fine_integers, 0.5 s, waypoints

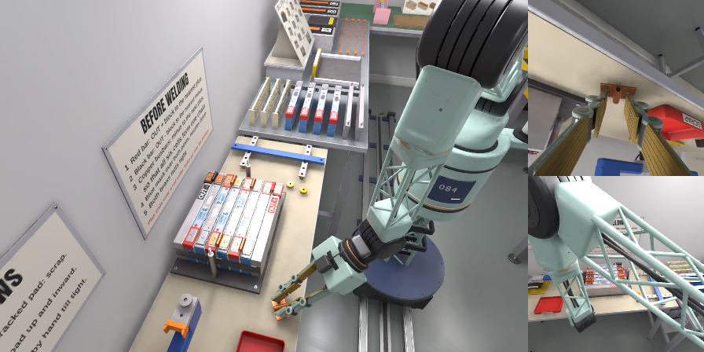R 662 -510 32, 35 -63 -69, 87 49 0, 32. Camera 1043 -472 904, -70 -17 -70, -24 97 0
66187,-50957,3176,12142,20623,-5140,3208

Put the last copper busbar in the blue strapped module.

66166,-50955,3186,12124,20592,-5164,11
